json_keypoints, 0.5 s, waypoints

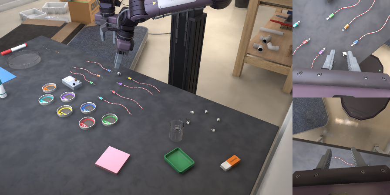R 373 -100 95, 2 -4 -100, -40 91 -4, 49. L 460 55 64, 25 -17 -95, -61 -80 -2, 30. Camera 1056 816 627, -56 -55 -61, -70 72 -1
{"right": {"points": [370.6, -94.7, 215.2, 386.7, -131.1, 96.9, 358.9, -67.9, 93.8]}, "left": {"points": [429.7, 75.7, 178.3, 444.7, 35.6, 63.4, 475.0, 75.4, 64.4]}}

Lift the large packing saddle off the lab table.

{"right": {"points": [377.7, -60.2, 214.8, 406.2, -81.0, 97.4, 364.6, -53.7, 93.1]}, "left": {"points": [454.2, 122.4, 183.4, 464.7, 56.2, 80.8, 510.3, 76.4, 84.6]}}
